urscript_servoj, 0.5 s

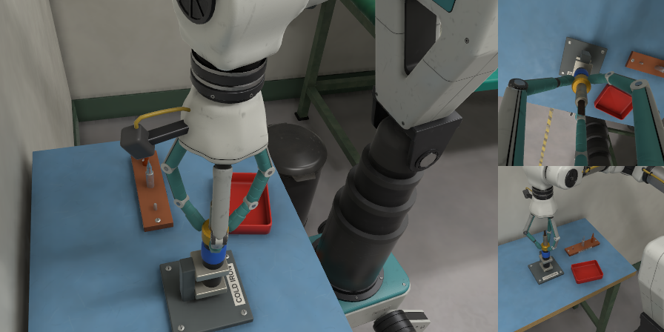R joints 102 4 -80 111 98 -98 -143, 428 168 145, 0 0 -100, -32 -95 0, 24, tips 0 -18 199, 17 9 199, -16 10 199. Torso joints 257. Camera 543 452 565, -32 -63 -71, -93 36 10
servoj([1.7766, 0.0684, -1.3878, 1.9402, 1.7155, -1.7151, -2.4996])
rq_move(220)
set_thumb([0.000, -0.018, 0.199])
set_index([0.017, 0.009, 0.199])
set_middle([-0.016, 0.010, 0.199])
set_torso([0.257])

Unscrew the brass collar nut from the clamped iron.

servoj([1.7848, 0.0727, -1.3951, 1.9416, 1.7211, -1.7044, -2.2537])
rq_move(238)
set_thumb([0.000, -0.019, 0.199])
set_index([0.018, 0.009, 0.199])
set_middle([-0.017, 0.010, 0.199])
